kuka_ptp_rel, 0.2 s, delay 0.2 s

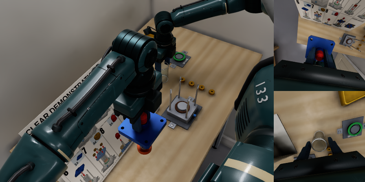R joints 77 39 -95 81 82 -75 38, 520 -222 70, 0 0 -100, 9 -100 0, 57. L joints 103 46 -84 130 107 -96 92, 317 143 304, 0 0 -100, 11 -99 0, 27. Torso joints 494. Base. Camera 88 381 794, 46 -47 -76, -76 -64 -6

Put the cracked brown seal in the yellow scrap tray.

R: PTP_REL {A1 3.06, A2 1.94, A3 1.87, A4 3.66, A5 1.59, A6 -4.22, A7 1.09}
R: GRIP(65.6)
L: GRIP(0.0)
